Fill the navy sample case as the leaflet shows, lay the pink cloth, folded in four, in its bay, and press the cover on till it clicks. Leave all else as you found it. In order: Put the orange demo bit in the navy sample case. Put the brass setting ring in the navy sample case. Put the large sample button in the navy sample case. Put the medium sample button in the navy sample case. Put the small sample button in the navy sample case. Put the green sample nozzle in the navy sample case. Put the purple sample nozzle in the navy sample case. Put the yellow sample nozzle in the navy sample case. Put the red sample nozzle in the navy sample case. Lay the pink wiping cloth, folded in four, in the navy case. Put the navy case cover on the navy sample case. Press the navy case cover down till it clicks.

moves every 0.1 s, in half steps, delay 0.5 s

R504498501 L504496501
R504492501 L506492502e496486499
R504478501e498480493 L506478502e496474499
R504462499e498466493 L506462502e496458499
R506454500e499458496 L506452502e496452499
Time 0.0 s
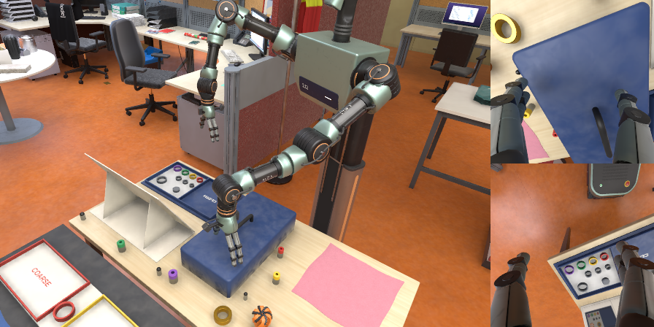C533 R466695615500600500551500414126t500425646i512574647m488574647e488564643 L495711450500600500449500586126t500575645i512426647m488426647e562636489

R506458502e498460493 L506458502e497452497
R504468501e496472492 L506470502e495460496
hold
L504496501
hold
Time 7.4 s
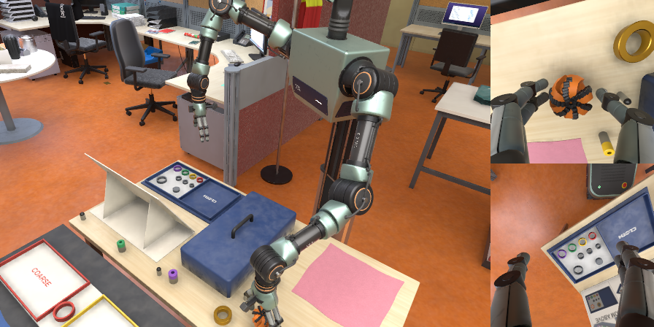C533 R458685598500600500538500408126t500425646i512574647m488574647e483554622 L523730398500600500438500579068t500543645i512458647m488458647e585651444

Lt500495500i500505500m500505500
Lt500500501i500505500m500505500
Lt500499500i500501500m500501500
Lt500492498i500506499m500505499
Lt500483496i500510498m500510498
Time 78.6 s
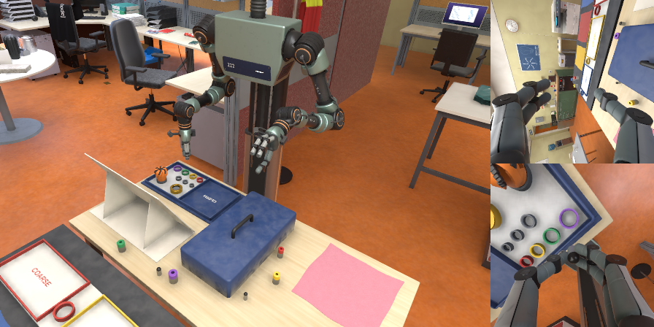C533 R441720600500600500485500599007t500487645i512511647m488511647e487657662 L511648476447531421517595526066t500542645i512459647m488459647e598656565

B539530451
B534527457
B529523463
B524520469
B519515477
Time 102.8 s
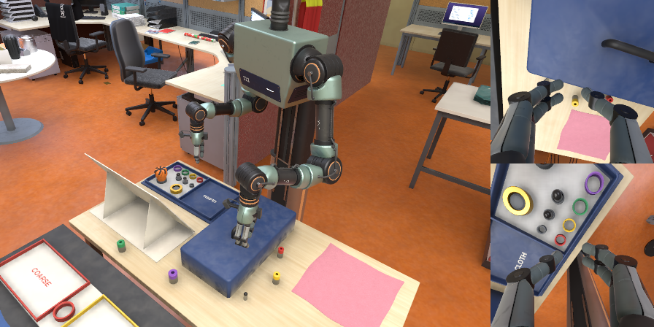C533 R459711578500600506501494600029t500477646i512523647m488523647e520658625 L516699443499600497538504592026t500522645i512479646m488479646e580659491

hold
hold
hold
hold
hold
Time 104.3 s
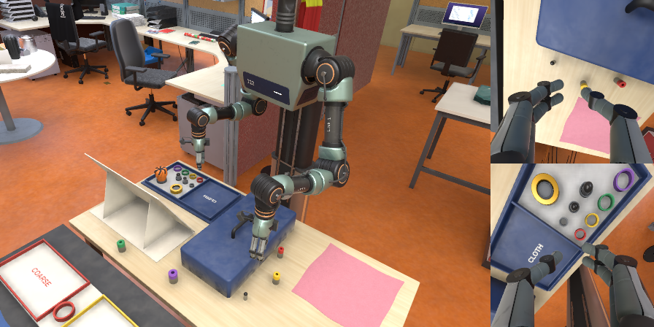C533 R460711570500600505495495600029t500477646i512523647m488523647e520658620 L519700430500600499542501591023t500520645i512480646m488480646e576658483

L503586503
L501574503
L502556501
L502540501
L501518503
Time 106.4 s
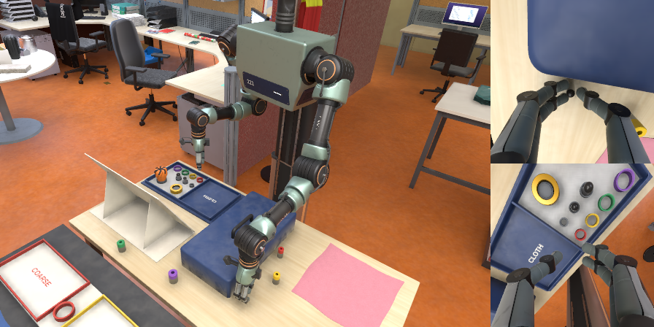C533 R460711570500600506495494600029t500477646i512523647m488523647e520658620 L512734421500600500550500587006t500513646i512489647m488489647e562655480

hold
hold
L501476503
L503452503
L512434502500496500500
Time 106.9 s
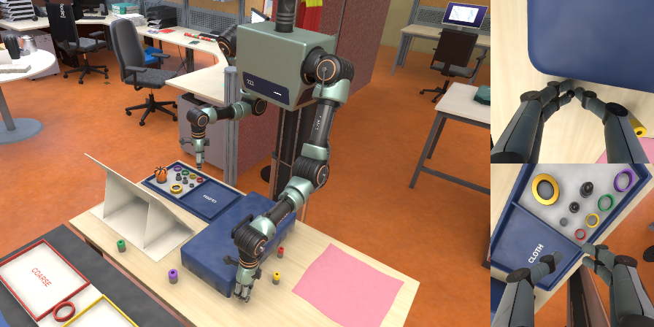C533 R460711570500600506495494600029t500477646i512523647m488523647e520658620 L512735421500600500550500587002t500511646i512492647m488492646e562655480

L523426502500490500500
L537416498500478500500
L547414500501468498500t500496498i500504498m500504499
L547420500501466498500t500495498
L540430500500468500500i500505498
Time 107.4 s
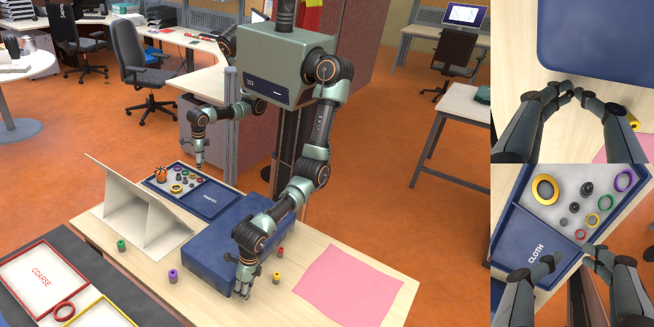C533 R460711570500600506495494600029t500477646i512523647m488523647e520658620 L512728421499600500550500587002t500510646i512491647m488492646e565656481

L532446499500474500500i500504499
L523458500500480500500t500496498i500503499
L514476503503490499500
Lt500497499
hold
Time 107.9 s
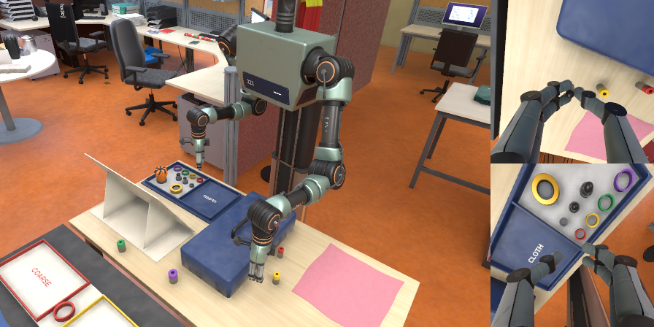C533 R460711570500600506495494600029t500477646i512523647m488523647e520658620 L522709421500600499531501595001t500510646i512492647m488492647e577656479

Lm500503499
hold
B498497495
B494493485
B489488474
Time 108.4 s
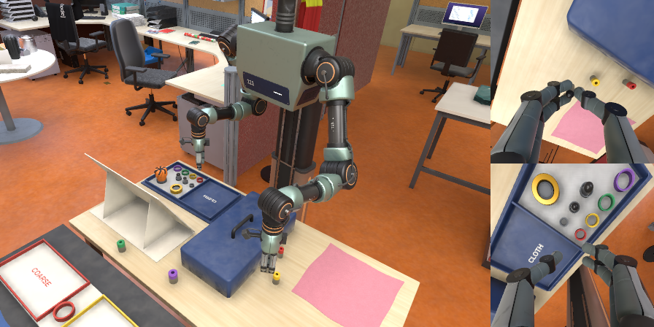C533 R460711570500600506495494600029t500477646i512523647m488523647e520658620 L527700421500600500517500599002t500510646i512492647m488492647e583654475

B484483465
B480478455
B476474446
B473471439
B469468431
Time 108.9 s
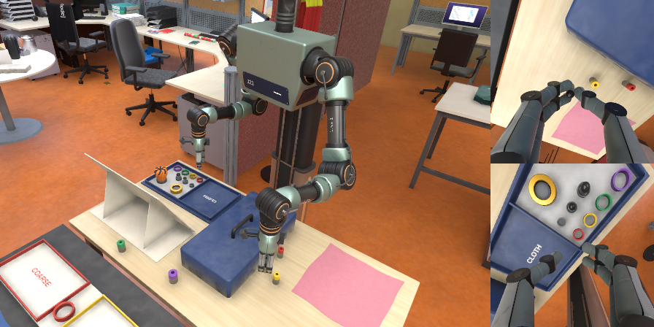C533 R460711574500600506498494600029t500477646i512523647m488523647e522658624 L523700423500600501519499598002t500511646i512492647m488492647e579654478

B467466427
B465465424
B464463420
B463463419
B464464420
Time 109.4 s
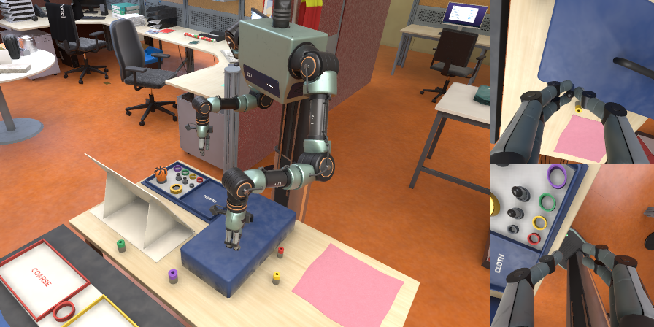C533 R464711609501600506517494598029t500477646i512523647m488523647e535658648 L496700449500600500538500593002t500511646i512492647m488492647e561654493

Lt500496498i500502499 B464464421
L503498499499500502500 B467466425
B468467429
B471471436
B474473441
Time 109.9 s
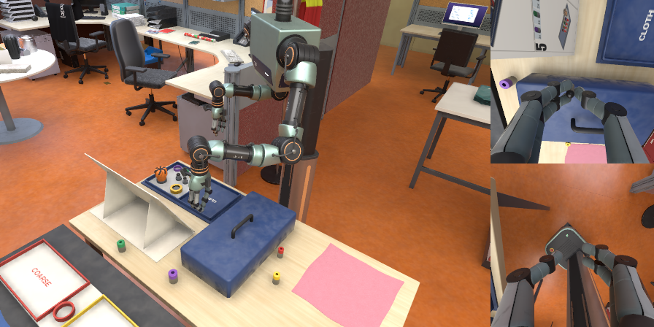C533 R481711659503600505545495589029t500477646i512523647m488523647e561658676 L466700497501600500563500578002t500511646i512492647m488492647e540654519

B479477451
L501500496 B483481460
B486485469
B491490479
B496495490
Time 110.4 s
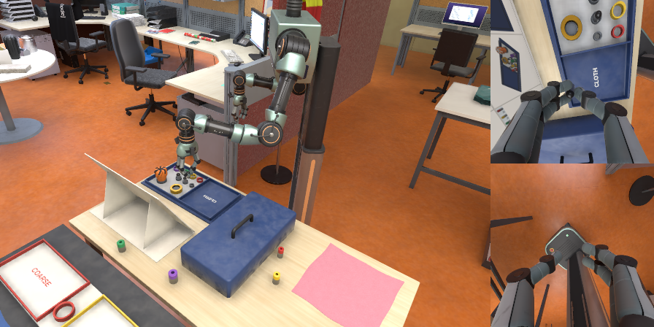C533 R510711698504600504567495574029t500477646i512523647m488523647e589658692 L452700546500600499581501558002t500511645i512492647m488492647e530654547

hold
hold
hold
hold
hold
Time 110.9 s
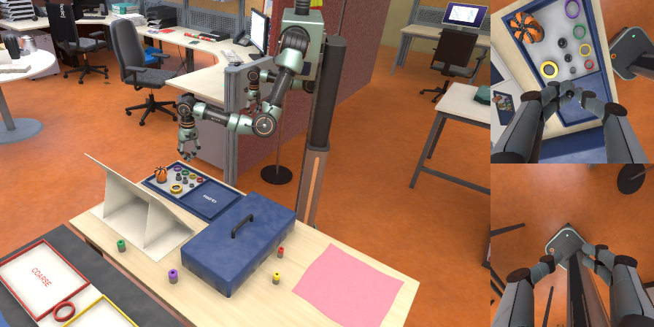C533 R526711713504600503575495566029t500477646i512523647m488523647e601658697 L450700569499600499588501548002t500511645i512492647m488492647e527654558

L510518495500482500500
L515544488500468500500
L512574490500476500500
L504588495
L502590501
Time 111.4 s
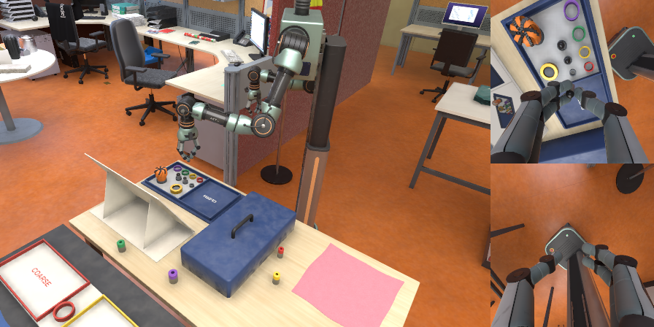C533 R525711712504600504575494566029t500477646i512523647m488523647e601658697 L449700568500600500588500548002t500511645i512492647m488492647e528654558

L501574503t500496498i500504498
L503556503t500495498m500504498
L504540501
L502522501i500503499
Lt500496499i500502500m500503499
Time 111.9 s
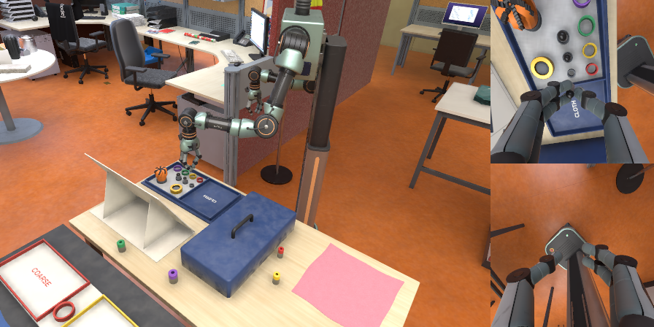C533 R526711713504600504575494566029t500477646i512523647m488523647e601658697 L451717566500600500579500561002t500511645i512492647m488492647e530656561

hold
Li500503499
hold
hold
L504498501496500501500
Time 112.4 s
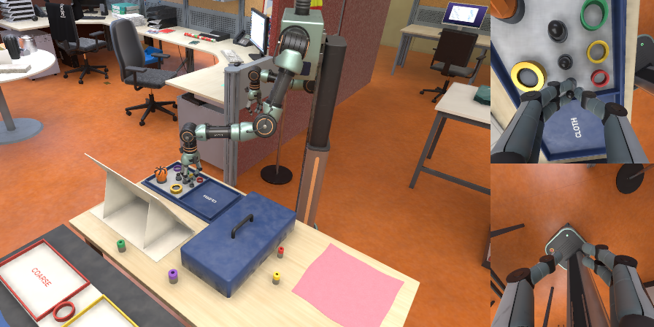C533 R526711713504600504575494566029t500477646i512523647m488523647e601658697 L451729566500600500580500561001t500511645i512492646m488492647e529657564

L505498504488498504500
L504500506488498504500
L502504505
L501506503
L502506501
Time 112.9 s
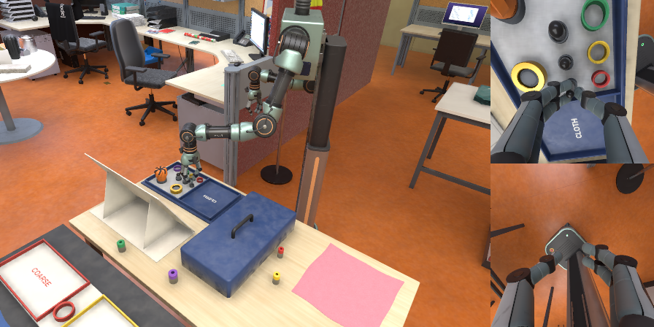C533 R526711713504600504575494566029t500477646i512523647m488523647e601658697 L451729566500600500580500561002t500511646i512492647m488492647e529657564

L500506500
L502508501
L502508501
L502506501
L502504501
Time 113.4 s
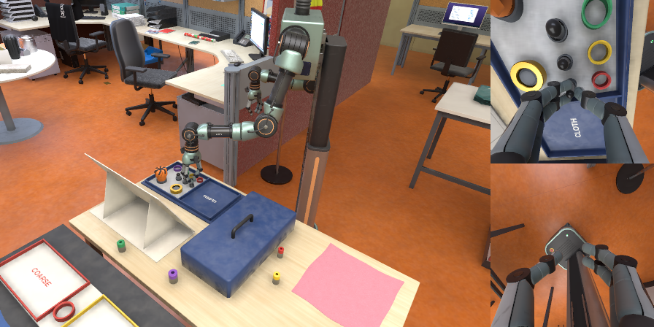C533 R526711713504600504575494566029t500477646i512523647m488523647e601658697 L451731567498600493579506561002t500511646i512492647m488492647e531658567

hold
hold
Lt500497499i500502499m500503499
Lt500499500i500501500m500501500
Lt500501500i500499500m500499500
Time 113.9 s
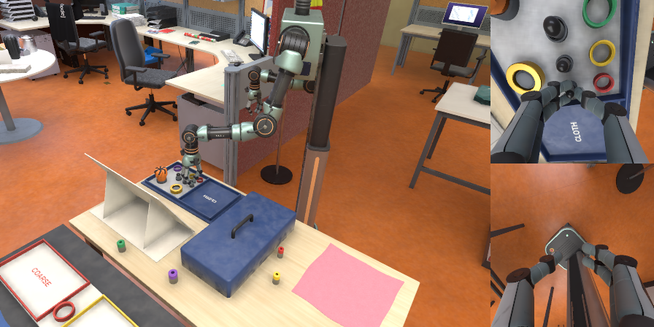C533 R526711713504600504575494566029t500477646i512523647m488523647e601658697 L451733567498600493579506561002t500511646i512492647m488492647e530658568

Lt500502500i500498500m500498500
Lt500504500i500496500m500496500
Lt500505500i500495500m500495500
Lt500508499i500487500m500489499
Li500487500m500489499
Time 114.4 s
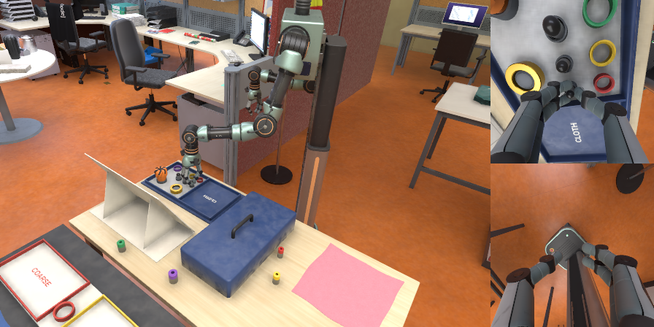C533 R526711713504600504575494566029t500477646i512523647m488523647e601658697 L451733567498600493579506561002t500511646i512492647m488491647e530658568

Lt500504500i500488500m500493500
Li500497500m500498500
Li500501500
Li500503500m500501500
hold
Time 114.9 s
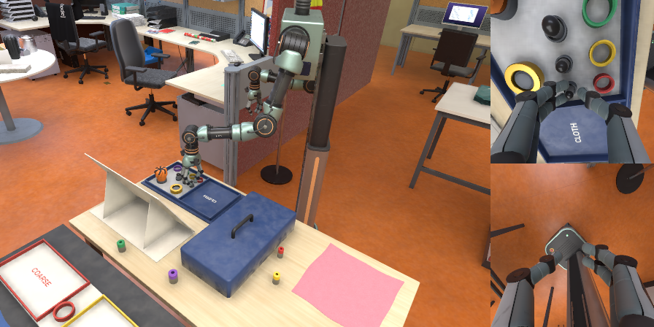C533 R526711713504600504575494566029t500477646i512523647m488523647e601658697 L451733567498600493579506561020t500519645i512482646m488482646e530658568

hold
R481500523500506500500t500496500i500504500m500504500 L502476501
R459500549499512502500 L502454501
R441498570497516501500 L501442503
R432498584497520501500 L501438503
R426498588499522502500t500499500 L501440503
R428498582499520504500 L502446501
